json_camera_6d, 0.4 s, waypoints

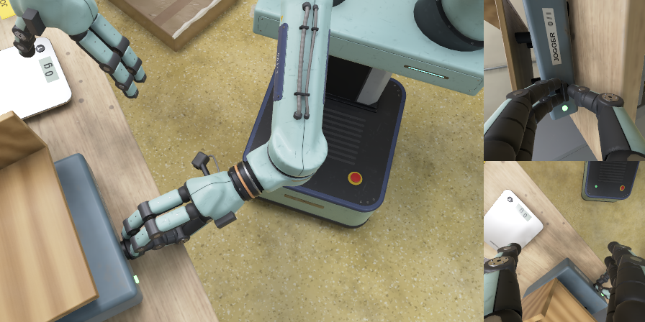R -250 -150 736, -4 42 91, 95 30 -10, 152, tips 0 -92 177, 15 90 178, -15 90 178. L -159 127 759, -86 50 10, 30 33 89, 6, tips 0 16 177, 15 -15 178, -15 -11 176. Camera 802, 4 -42 -91
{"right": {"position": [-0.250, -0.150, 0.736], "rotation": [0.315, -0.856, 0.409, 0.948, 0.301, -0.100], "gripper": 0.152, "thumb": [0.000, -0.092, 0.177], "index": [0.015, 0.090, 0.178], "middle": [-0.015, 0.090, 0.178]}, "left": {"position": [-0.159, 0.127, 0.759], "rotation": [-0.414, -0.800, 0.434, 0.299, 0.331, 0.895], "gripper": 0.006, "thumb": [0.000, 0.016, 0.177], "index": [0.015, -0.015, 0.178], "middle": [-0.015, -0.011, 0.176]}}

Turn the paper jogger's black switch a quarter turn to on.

{"right": {"position": [-0.250, -0.151, 0.736], "rotation": [0.315, -0.856, 0.409, 0.948, 0.302, -0.100], "gripper": 0.152, "thumb": [0.000, -0.092, 0.177], "index": [0.015, 0.090, 0.178], "middle": [-0.015, 0.090, 0.178]}, "left": {"position": [-0.157, 0.126, 0.759], "rotation": [-0.409, -0.802, 0.436, 0.304, 0.331, 0.893], "gripper": 0.008, "thumb": [0.000, 0.017, 0.177], "index": [0.015, -0.016, 0.178], "middle": [-0.015, -0.013, 0.176]}}
